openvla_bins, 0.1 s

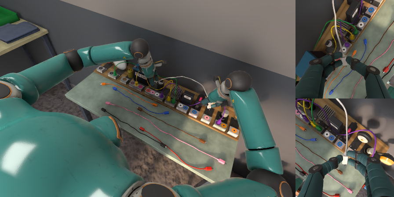R 283 24 716, -2 33 94, 99 -15 7, 9, tips 0 -12 144, 12 14 146, -12 13 146. L 35 -86 794, 28 44 85, 2 88 -47, 7, tips 0 11 144, 12 -14 146, -12 -13 147. Base. Camera 729, 5 -63 -77

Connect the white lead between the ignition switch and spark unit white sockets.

124 120 134 139 130 132 0 128 128 128 128 128 128 128 128 128 128 120 134 128 132 114 0 128 128 128 128 128 128 128 128 128 128 128 128
